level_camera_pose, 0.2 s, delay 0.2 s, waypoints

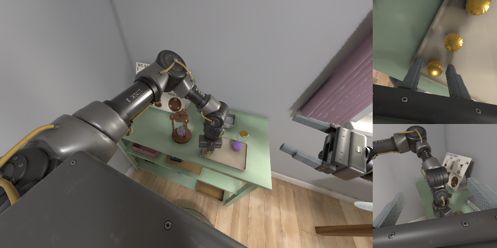R 285 265 201, -76 7 65, 64 -8 76, 110. L 119 622 344, 0 100 0, 100 0 -7, 42. Camera 1449, 0 75 66, 100 0 0
R571566300424507565564492576110 L530655336500600500600500493042

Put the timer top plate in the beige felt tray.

L529641337510600500596491475042
